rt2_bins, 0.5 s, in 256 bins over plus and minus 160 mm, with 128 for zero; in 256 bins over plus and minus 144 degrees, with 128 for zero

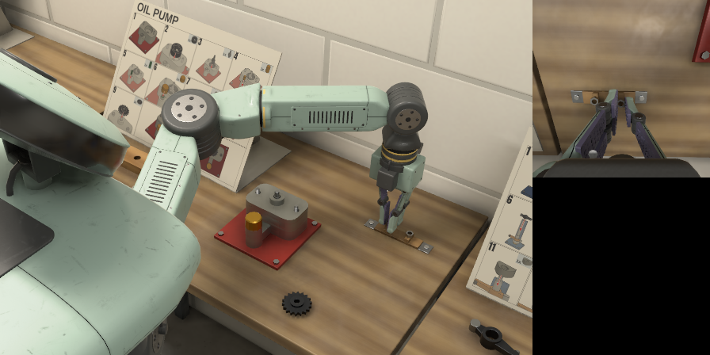R 775 -145 37, 0 -1 -100, -1 100 -1, 11. Base. Camera -171 -541 914, 64 46 -62, 59 -81 0

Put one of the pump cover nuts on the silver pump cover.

0 102 183 169 128 128 159 255 128 128 128
